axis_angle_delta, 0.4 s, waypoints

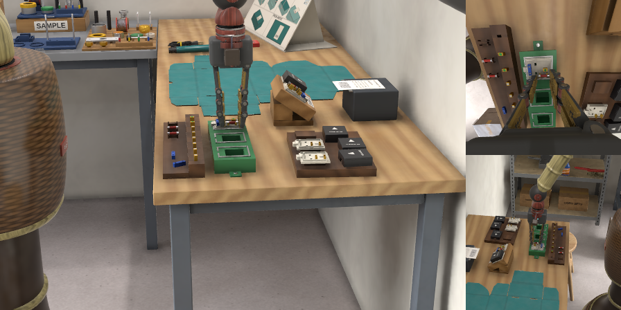R 563 77 59, 1 0 -100, 100 8 1, 29. Base. Camera 569 -1565 603, 0 93 -36, 100 0 -1

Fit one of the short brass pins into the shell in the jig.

position: -0.8 -0.2 1.9; rotation: -0.01 0.00 1.00 14.0; gripper: 1.7
base: 0.0 0.0 0.0
